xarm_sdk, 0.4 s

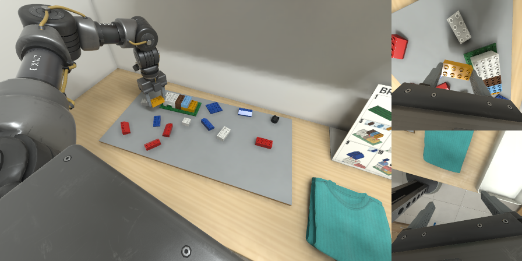R 313 -409 284, 0 0 -100, 61 -79 0, 110. L 525 506 89, 0 0 -100, 94 -33 -1, 62. Base. Head 32 51. Camera 116 40 604, 53 33 -78, 53 -85 0
right.set_servo_cartesian([313.4, -409.3, 283.7, 180.0, 0.1, 37.6])
right.set_gripper_position(848)
left.set_servo_cartesian([525.2, 506.4, 88.7, -179.7, -0.1, 70.6])
left.set_gripper_position(482)
base.move(0.0, 0.0, 0.0)
head.move(32.0, 51.1)

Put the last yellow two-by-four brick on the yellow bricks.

right.set_servo_cartesian([312.7, -409.2, 284.0, 180.0, 0.1, 37.6])
left.set_servo_cartesian([590.1, 428.4, 92.2, -179.8, 0.0, 85.6])
left.set_gripper_position(407)
